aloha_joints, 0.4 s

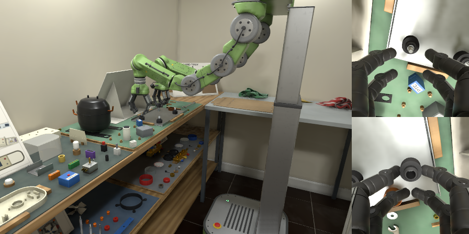R joints -18 35 5 69 127 137 161, 598 -36 879, 3 -1 -100, 96 -27 3, 25, tips 18 -20 147, 18 22 147, -18 9 143, -18 -9 143. L joints 0 28 14 70 121 147 135, 599 201 893, 0 0 -100, -97 -26 0, 40, tips 18 28 147, 18 -28 147, -18 -28 147, -18 28 147. Torso joints 725. Base. Camera -93 1272 1248, 39 -87 -29, -91 -42 2
[0.004, 0.492, 0.251, 1.217, 2.106, 2.563, 2.362, 0.32, 0.018, 0.028, 0.147, 0.018, -0.028, 0.147, -0.018, -0.028, 0.147, -0.018, 0.028, 0.147, -0.310, 0.617, 0.082, 1.200, 2.224, 2.390, 2.813, 0.20, 0.018, -0.020, 0.147, 0.018, 0.022, 0.147, -0.018, 0.009, 0.143, -0.018, -0.009, 0.143, 0.725, 0.000, 0.000, 0.000]

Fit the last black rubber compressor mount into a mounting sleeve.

[0.004, 0.493, 0.250, 1.217, 2.107, 2.562, 2.363, 0.32, 0.018, 0.028, 0.147, 0.018, -0.028, 0.147, -0.018, -0.027, 0.146, -0.018, 0.028, 0.147, -0.316, 0.623, 0.076, 1.194, 2.232, 2.378, 2.828, 0.09, 0.018, -0.010, 0.144, 0.018, 0.008, 0.142, -0.018, 0.009, 0.143, -0.018, -0.008, 0.143, 0.725, 0.000, 0.000, 0.000]
